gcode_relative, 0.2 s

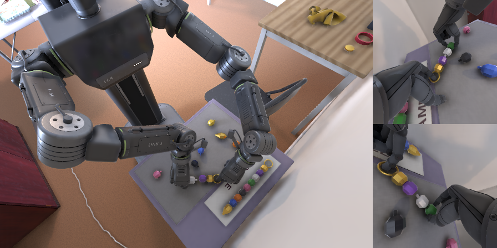R 515 -40 19, -10 -15 -98, 84 -53 0, 10, tips 12 23 104, 13 55 105, 6 38 52, -9 36 47, -18 35 43. L 574 94 15, -24 -4 -97, -36 93 5, 27, tips 13 -12 105, 12 -66 106, 5 -37 62, -9 -34 55, -18 -33 50. Base. Camera 660 -50 711, -42 19 -89, 57 82 -9

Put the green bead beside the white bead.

T1 G91 G1 X0.0 Y0.0 Z0.0 A0.0 B0.0 C0.0 S0.0
T2 G91 G1 X-4.3 Y-5.8 Z1.4 A0.0 B0.0 C0.0 S26.8
